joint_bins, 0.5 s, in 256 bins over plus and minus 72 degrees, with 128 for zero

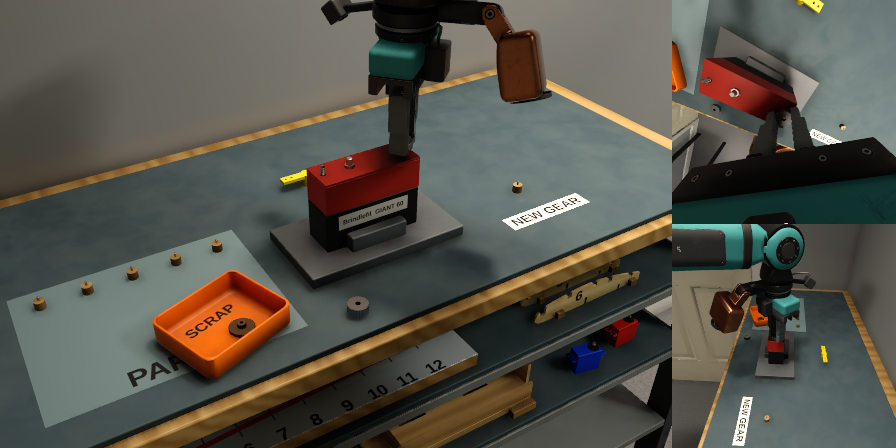R joints -32 8 88 0 84 169, 637 360 129, 0 0 -100, 69 -73 0, 20. Camera 6 755 520, 74 -36 -56, -45 -89 -2

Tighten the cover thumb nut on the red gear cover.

128 128 128 128 128 47 80
